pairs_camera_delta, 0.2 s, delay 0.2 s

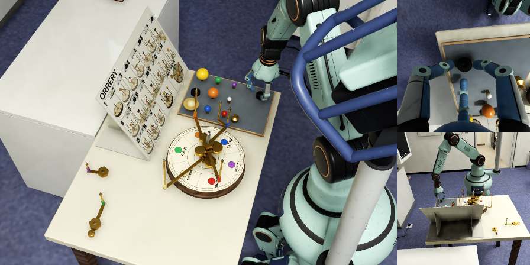R 221 -151 1614, -5 58 81, -78 49 -39, 42, tips 0 -29 147, 25 14 147, -25 15 146. Base. Camera 1265, 4 -57 -82

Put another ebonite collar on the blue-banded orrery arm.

position x=+2 y=+4 z=+2 rotation rx=+0.4 ry=+0.2 rz=-0.1 grip=+1 thumb thumb_x=+0 thumb_y=+0 thumb_z=+0 index index_x=+0 index_y=+0 index_z=+0 middle middle_x=+0 middle_y=+0 middle_z=+0
